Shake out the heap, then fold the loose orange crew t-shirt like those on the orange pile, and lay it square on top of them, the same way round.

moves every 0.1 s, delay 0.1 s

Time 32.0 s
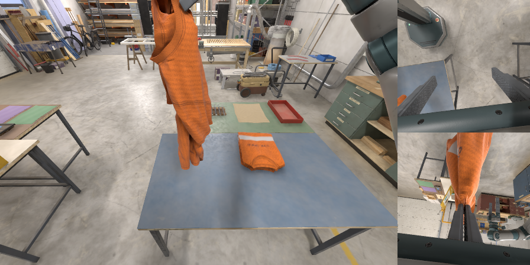C540 R490500368418558500500500400003e597513324 L371556301500600500400500501128e347502221 E500540

E500496
E500482
R501499498 E500467
E500463
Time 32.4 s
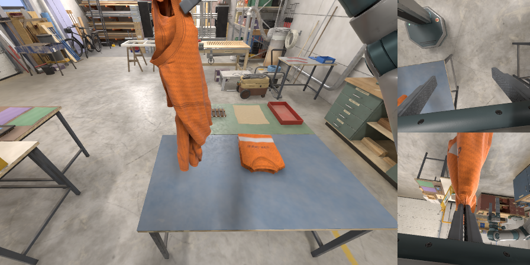C538 R490501367418558500500500400003e597514323 L371557301500600500400500501128e347503220 E500538

hold
hold
hold
R502499498
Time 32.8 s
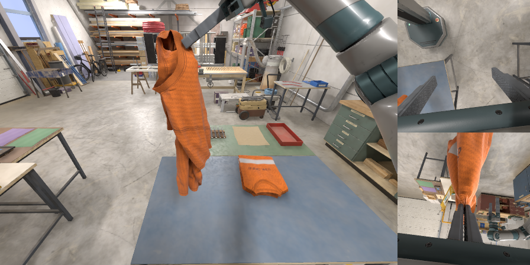C532 R490504366418558500500500400003e597517323 L371559300500600500400500500128e347505219 E500532

hold
hold
hold
hold
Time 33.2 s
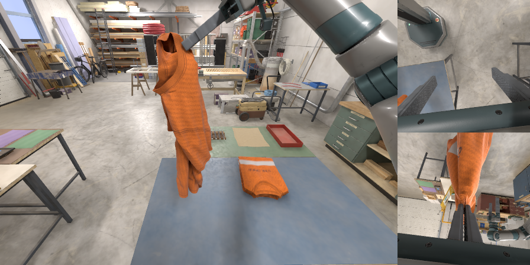C532 R490504366418558500500500400003e597517323 L371559300500600500400500500128e347506219 E500531

hold
L509500508504504497496
L517501517507508493492
L522503524510511490500
L523503526510512490497
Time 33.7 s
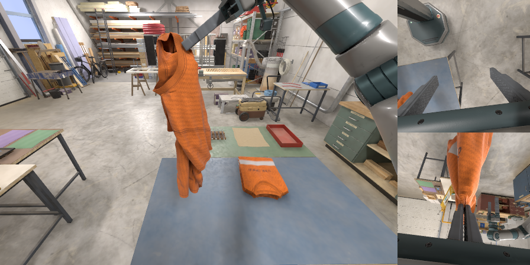C532 R490504366418558500500500400003e597517323 L376560305507600506401507508120e345510222 E500531

L523503526511512490500
L524502525511512490496
L524502524511512489500
L524501524511512489496
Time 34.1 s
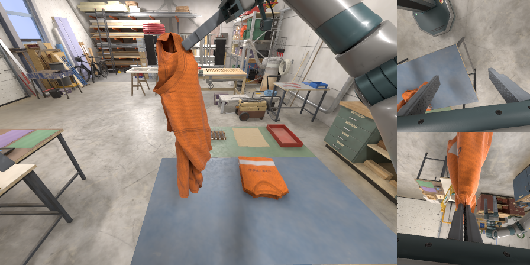C532 R490504366418558500500500400003e597517322 L384561315521596516405517525113e341518226 E500531

L524502524510512490500
L524502524511512490496
L524502524511512490500
L524501524511512489497
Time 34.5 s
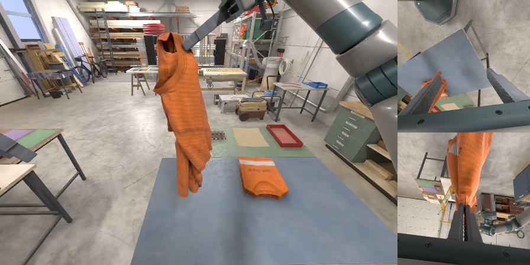C532 R490504366418558500500500400003e597517322 L392562324536590524412524541105e338525231 E500531

L524501524511512489500
L524501523511512490496
L524501523511512490500
L524500523511511490496
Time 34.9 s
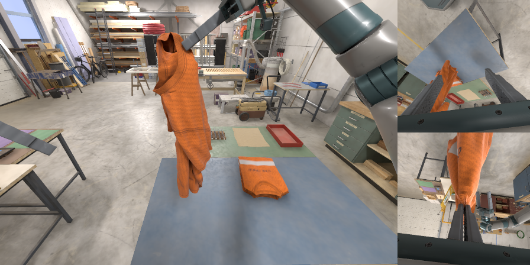C532 R490504366418558500500500400003e597517322 L400563333551581528423528558098e337530236 E500531

L524500523511511489500
L523500523511512489496
L523500523511512490500
L523500522511512490497
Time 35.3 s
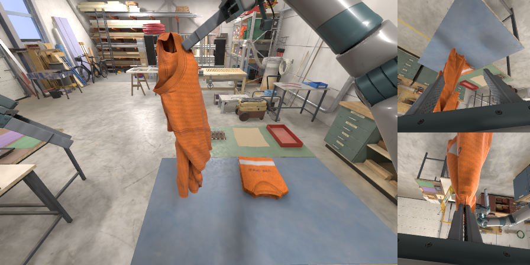C532 R490504366418558500500500400003e597517322 L408564342565570529437529572090e337530242 E500531

L524500522511511490500
L523500522510511489496
L523500522510511489500
L523500521511512489496
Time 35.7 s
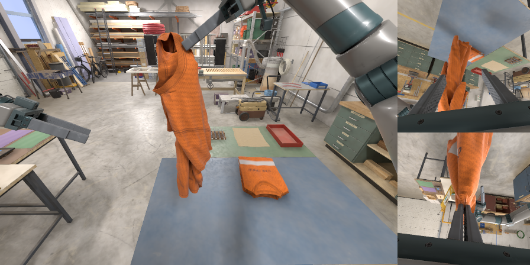C532 R490504366418558500500500400003e597517322 L416564350577558526452527583083e339529251 E500531

L523500521511512490500e506508533
L522500521511511490496e506513535
L520499518509510491500e505520534
L518499515508509492500e504525531
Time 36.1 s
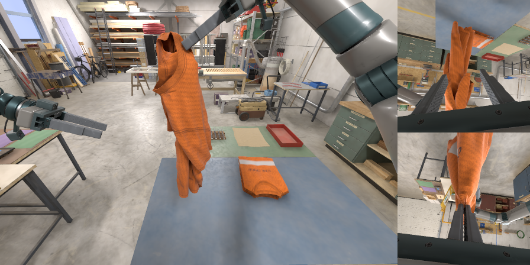C532 R490504366418558500500500400003e597516322 L423564358587545520468521592075e341533262 E500531

L516499513508508492497e504529529
L516499512508508493500e505528527
L512499509506505495500e505519521
hold
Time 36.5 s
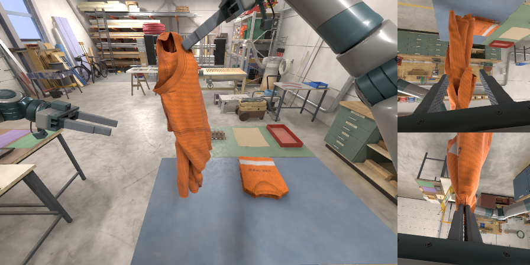C532 R490504366418558500500500400003e597516322 L429565363592536515479515597072e342542270 E500531

hold
hold
hold
hold
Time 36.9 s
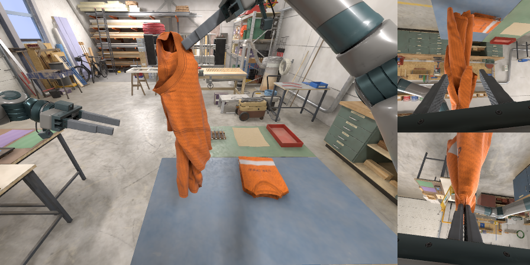C532 R490503366418558500500500400003e597516322 L429564363592535515479514597072e342543271 E500531

hold
L502499499
L503498498
L504498497
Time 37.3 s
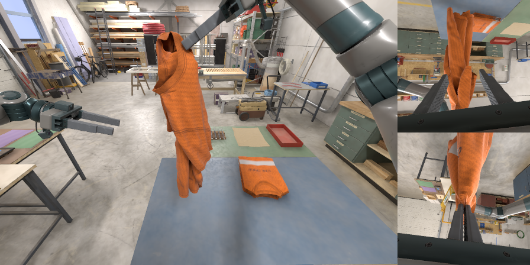C532 R490504366418558500500500400003e597516322 L429564363592535515479514597072e342542271 E500531

hold
hold
hold
hold
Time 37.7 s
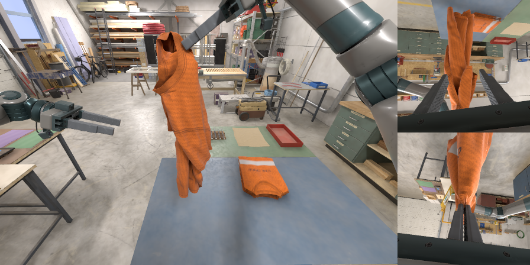C532 R490503366418558500500500400003e597516322 L429564363592535515479514597072e342542271 E500531

hold
hold
hold
hold
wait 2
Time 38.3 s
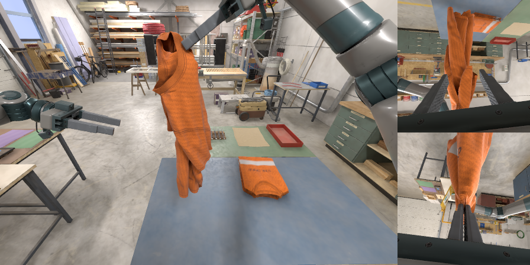C532 R490503366418558500500500400003e597516322 L429564363592535515479514597072e342542271 E500531

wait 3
L501498498
L500498498
L499497498500500501500
L497497498
L496497497499499501500
L495497496499498501500
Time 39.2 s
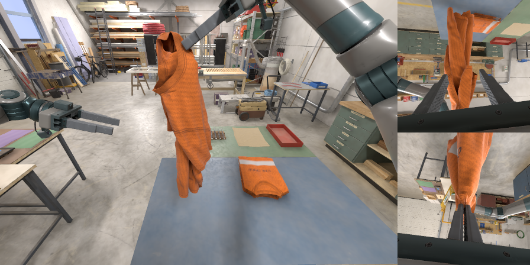C532 R490503366418558500500500400003e597516322 L428564363592536515479514597072e342542270 E500531

L495497496499498501500e500494498
L494497496499498501500
L492496496499498501500
L491496495498498502500
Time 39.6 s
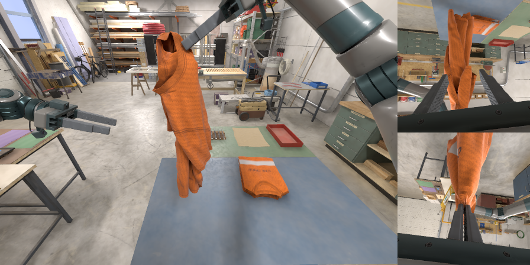C532 R490504366418558500500500400003e597517322 L426563362591537517476515596072e341541268 E500531

L489495495498497502500e499494495
L489495495498497501500e499493494
L488495494498497501500e499493493
L487495493498497501500e498495491
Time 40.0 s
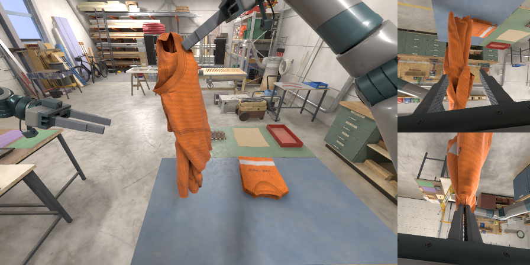C532 R490504366418558500500500400003e597517322 L422562361590539519473517595072e340540264 E500531

L486495493498497502500e498495490
L486495492498496502500e498496491
L485495492497496501500e498496490
L484495492497496501500e498495489
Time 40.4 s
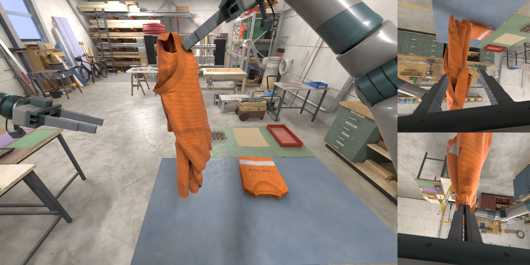C532 R490504366418558500500500400003e597517322 L416561359589541522468519593072e339538259 E500531

L483495491497496501500e498495490
L483496491497495501500e497498487
L483496490496495500500e497500488
L484496489496495500500e497501487
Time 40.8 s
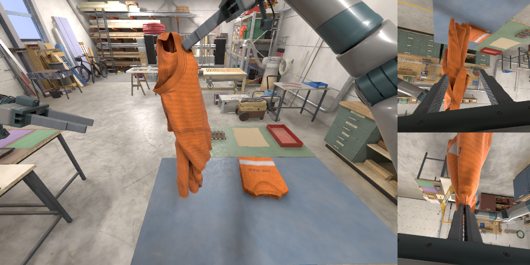C532 R490504366418558500500500400003e597517322 L409560356587542526463523590072e338538254 E500531

L483497489496495499500e497501487
L484498489496495499500e497502487
L484498489496495499500e498500489
L485498488496496499500e498501488
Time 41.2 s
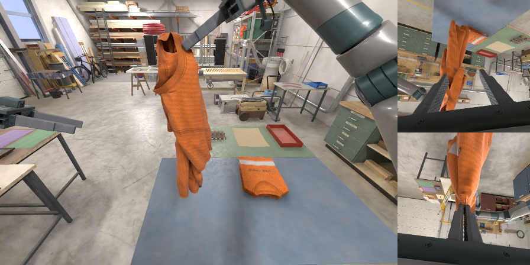C532 R490504366418558500500500400003e597517322 L403559353586543529457528586072e336540248 E500531

L485499488496496498500e498503489
L486500488495496498500e498504490
L487501488495496497500e498505491
L489501488495496497500e498506490
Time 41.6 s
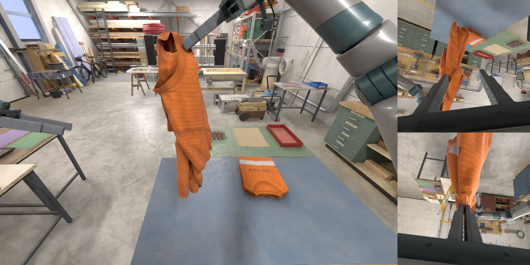C532 R490504366418558500500500400003e597517322 L397559350585542531453533582072e335542243 E500531

L490502489495496497500e498508491
L492503489495496497500e498509492
L493504489495497497500e498510493
L495504490495497496500e499508495
